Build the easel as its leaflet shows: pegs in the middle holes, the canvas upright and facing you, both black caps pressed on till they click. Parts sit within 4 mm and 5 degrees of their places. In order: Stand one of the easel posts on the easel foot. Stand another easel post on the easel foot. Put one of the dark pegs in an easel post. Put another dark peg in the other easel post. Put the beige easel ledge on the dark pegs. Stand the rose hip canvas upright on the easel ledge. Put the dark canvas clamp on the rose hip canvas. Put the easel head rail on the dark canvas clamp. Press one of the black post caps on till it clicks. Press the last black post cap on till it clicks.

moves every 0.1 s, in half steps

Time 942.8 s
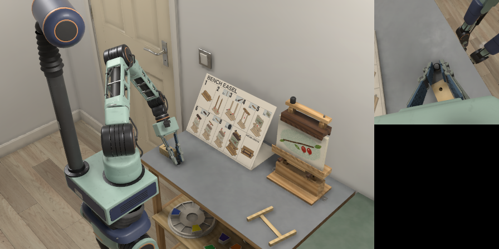C536 R478827647531581450416499446021e430697642

hold
R500486500
R500458500
R508436498
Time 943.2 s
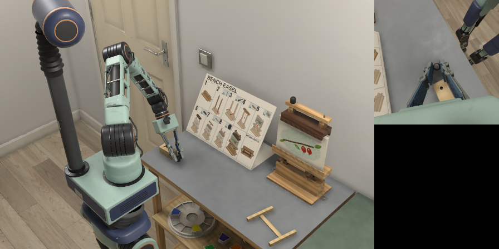C536 R479821647531581451416499446021e430694641

R521426490500498500500e499446473
R539426480498496499500
R555428474498494499500
R569430469498494499500
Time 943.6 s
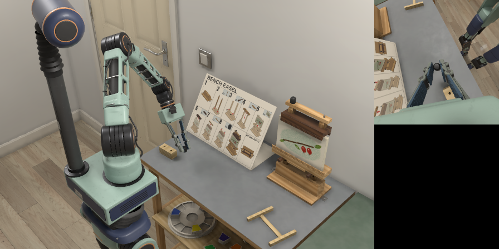C536 R488805643533581452418500443021e431681634

R571432465498494499500
R570434467498494499500
R571432465498492499500
R571432465498492499500
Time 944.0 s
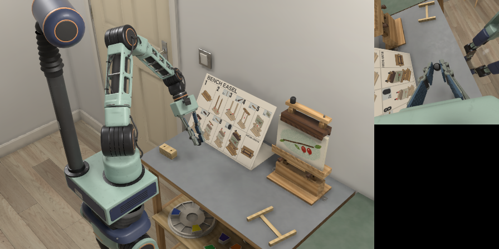C536 R504790635536581454421499438021e438670626

R570432467500494500500
R568432466500494500500
R571430465498492499500e517466461
R571430465498492499500e514472464
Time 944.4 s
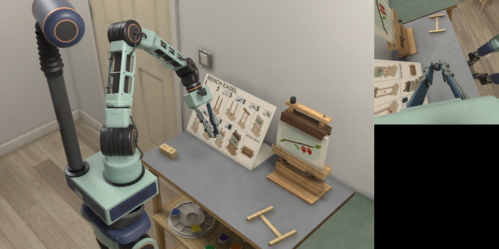C536 R519775627538581456425499434021e443661616

R569434469498492499500
R573432466499494497500
R571432465499494497500
R568432466500492500500
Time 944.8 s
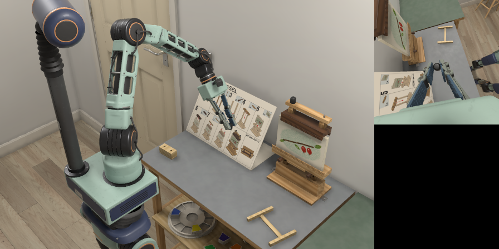C536 R535760620540581458428499430021e448655607

R570432467500492500500
R573434466498492499500
R573434466499492497500
R571438468501492498500
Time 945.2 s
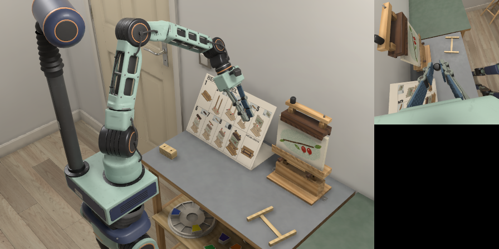C536 R551745612543581460433500426021e453652599

R576438469500492500500
R582444470498492499500
R585448473499492497500
R589456475499492497500
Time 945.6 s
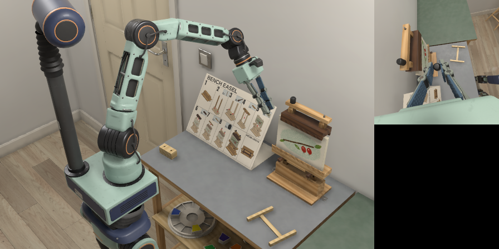C536 R569733606545581463437499422021e460652596

R595462476501492498500
R599474481501492498500e557528511
R599486484499492497500
R598492490499490497500
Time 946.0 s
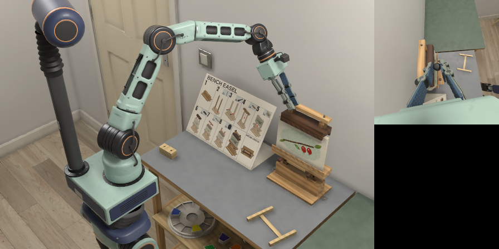C536 R591727602547581465441499419021e474659598

R592500491501492498500
R581502494501494498500
R564502497501494498500
R544500498499494497500
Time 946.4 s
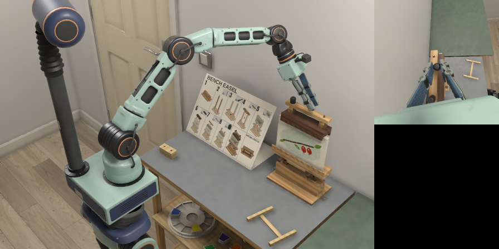C536 R607728600548581467445499417021e488669598

R527500499
R517500499
R512500501
hold
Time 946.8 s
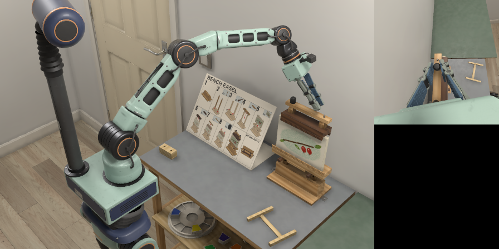C536 R611728600549581468446499416021e492672597

hold
R500498500
hold
hold
hold
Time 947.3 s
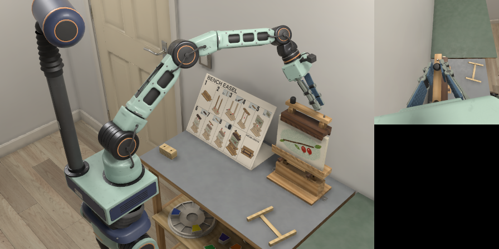C536 R611727600549581468446500416021e492672597

hold
R512504489
R524508478
R528510476501498498500
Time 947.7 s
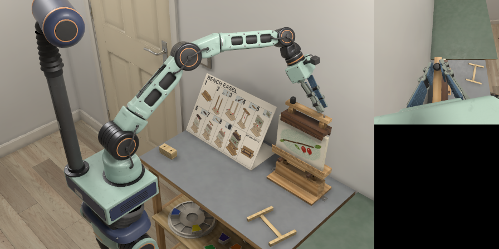C536 R613728598549581468446499416021e495674596

R525510481
R514508490
R505510496
R500512500
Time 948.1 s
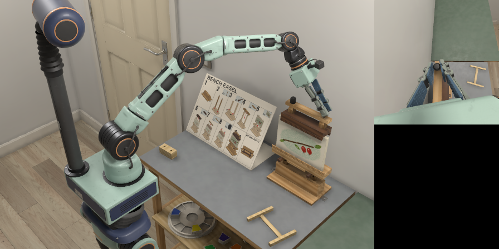C536 R617731595550581468447500416021e497675595

R500510500
R500506500
hold
hold
R500506500
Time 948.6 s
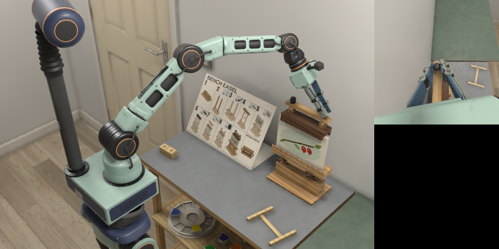C536 R617732595550581468447500415021e497675595

R500512500
R500516500
R498516499
R500516500
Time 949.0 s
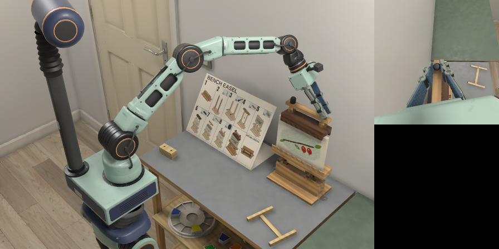C536 R616733595551580468447501415021e496675595

hold
hold
R502510501
R502506501
R503500499
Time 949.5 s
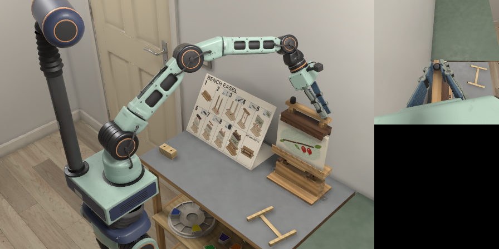C536 R616733595550580468447500415021e497675596

R501496498
R500494500
hold
hold
R500494500500500500529
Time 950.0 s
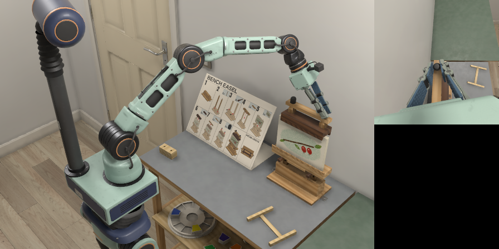C536 R617733595550581468447500415021e497675595

hold
hold
hold
hold
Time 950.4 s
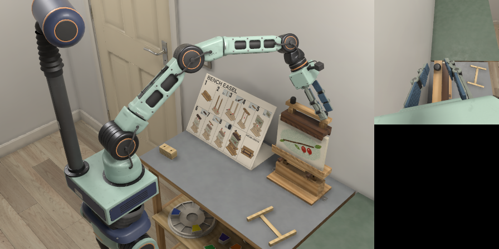C536 R617732595550581468447500415050e497675595

hold
R492490504
R480468513
R463452516
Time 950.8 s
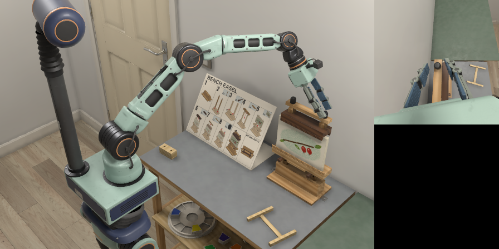C536 R615729596550581468447500415050e495673595

R447452511
R437460501
R427472490e428444493
R420482483e424444488
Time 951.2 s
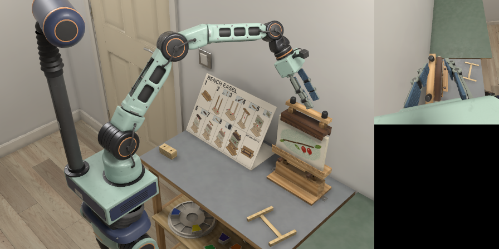C536 R601721597550580469447500415050e482662595

R421486481
R430488482
R443492484
R461494491
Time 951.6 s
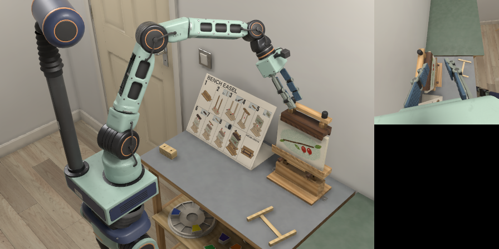C536 R586718593551580469447501415050e467652589

R474496495501502503500
R486498496
R492498497
R494498498
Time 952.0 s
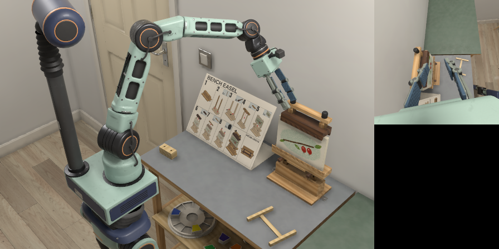C536 R582717592550581469446500416050e464650587

hold
hold
hold
hold
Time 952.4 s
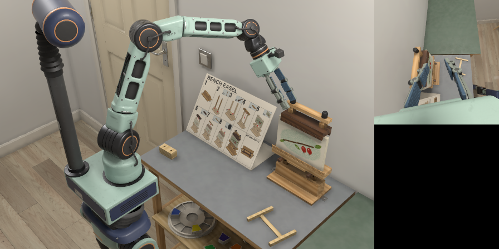C536 R581717592550581469446500416050e464650587

hold
hold
hold
hold
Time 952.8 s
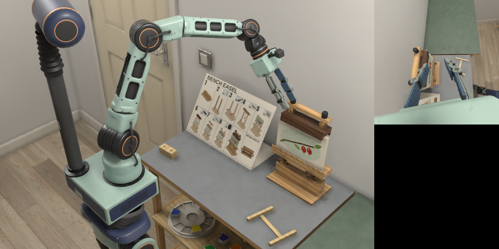C536 R581717592550581469446500416050e464650587

done
